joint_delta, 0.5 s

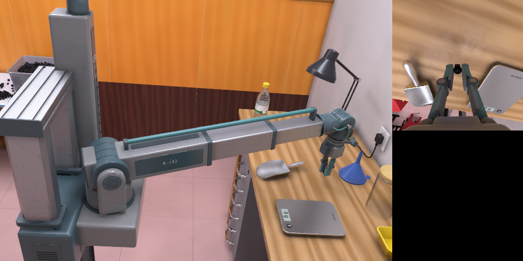R joints -18 94 210 165 0 -94 -2, 843 253 257, 0 0 -100, 34 -94 0, 15. Torso joints 516. Base. Camera 253 -929 1147, 5 85 -53, 100 -1 8

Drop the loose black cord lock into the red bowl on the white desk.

R500500499499500502500499 B447500566
